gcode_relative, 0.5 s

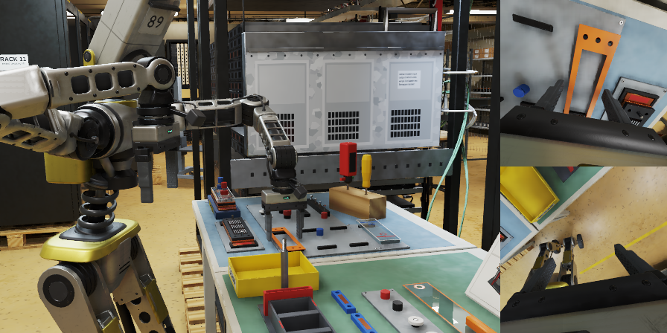R 273 -298 231, 0 0 -100, 0 -100 0, 110. L 445 107 20, 0 1 -100, -91 -41 0, 72. Base. Camera 625 -1126 424, -21 96 -17, 98 21 -2

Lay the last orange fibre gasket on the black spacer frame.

T2 G91 G1 X0.3 Y0.0 Z-0.7 A0.0 B0.0 C0.0 S46.8
